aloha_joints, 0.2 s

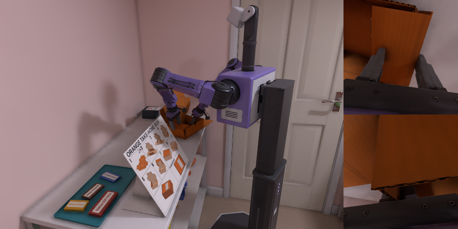R joints 103 37 40 110 -124 -50 112, 524 -181 25, 50 2 -87, -4 100 0, 6. L joints 108 21 49 94 -51 -50 71, 501 46 86, 1 -24 -97, -3 97 -24, 57. Torso joints 837. Base. Camera -402 1103 671, 62 -70 -34, -76 -65 -4
[1.882, 0.369, 0.851, 1.644, -0.883, -0.880, 1.236, 0.61, 1.799, 0.640, 0.695, 1.923, -2.158, -0.880, 1.960, 0.07, 0.837, 0.000, 0.000, 0.000]

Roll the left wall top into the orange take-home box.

[1.898, 0.316, 0.832, 1.648, -0.933, -0.830, 1.287, 0.60, 1.789, 0.639, 0.696, 1.918, -2.173, -0.878, 1.966, 0.00, 0.837, 0.000, 0.000, 0.000]
